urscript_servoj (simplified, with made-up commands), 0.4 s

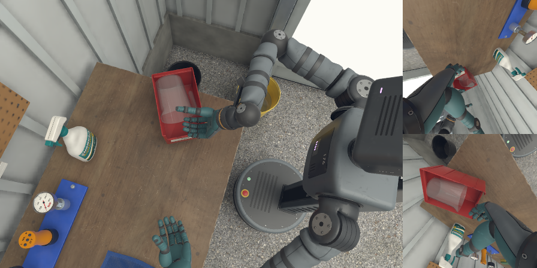R joints 92 22 -81 112 -127 92 78, 515 -7 222, 98 13 -17, -17 -4 -98, 87, tips 15 -10 123, 21 92 125, 4 91 125, -13 90 122, -28 98 105. L joints 30 46 25 94 95 -98 144, 478 308 278, 63 -75 21, -9 19 98, 96, tips 14 36 107, 21 -129 108, 4 -131 108, -12 -130 105, -30 -123 86. Torso joints 767. Camera 383 260 1021, 8 -27 -96, -95 -30 1
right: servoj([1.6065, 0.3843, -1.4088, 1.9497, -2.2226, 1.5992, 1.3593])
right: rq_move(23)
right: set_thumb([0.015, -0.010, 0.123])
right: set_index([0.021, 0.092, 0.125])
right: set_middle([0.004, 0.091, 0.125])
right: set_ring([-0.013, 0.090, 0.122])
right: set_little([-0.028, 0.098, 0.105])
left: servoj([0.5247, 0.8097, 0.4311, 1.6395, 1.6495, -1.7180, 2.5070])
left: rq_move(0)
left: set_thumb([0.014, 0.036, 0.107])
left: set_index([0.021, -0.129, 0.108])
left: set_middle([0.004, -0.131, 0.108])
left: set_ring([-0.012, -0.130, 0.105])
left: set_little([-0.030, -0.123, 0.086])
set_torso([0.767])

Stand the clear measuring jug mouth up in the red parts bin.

right: servoj([1.5615, 0.2413, -1.4736, 1.7649, -2.3113, 1.7199, 1.5746])
right: rq_move(89)
right: set_thumb([0.015, 0.009, 0.125])
right: set_index([0.021, 0.085, 0.126])
right: set_middle([0.004, 0.085, 0.125])
right: set_ring([-0.013, 0.085, 0.122])
right: set_little([-0.028, 0.094, 0.107])
left: servoj([0.5272, 0.8267, 0.4440, 1.6115, 1.6598, -1.7336, 2.4887])
left: set_thumb([0.015, 0.036, 0.106])
left: set_index([0.021, -0.129, 0.107])
left: set_ring([-0.012, -0.131, 0.104])
left: set_little([-0.031, -0.126, 0.084])
